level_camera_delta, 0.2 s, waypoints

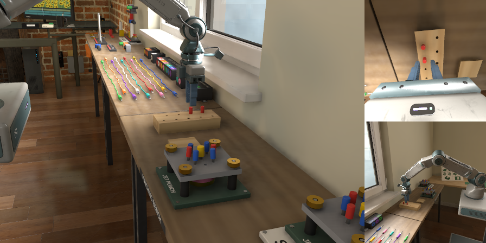R 34 347 1112, 0 100 0, 31 0 -95, 28. Base. Camera 428, 1 35 94, 100 -2 0

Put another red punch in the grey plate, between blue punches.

R501527502500500500500 B500500500
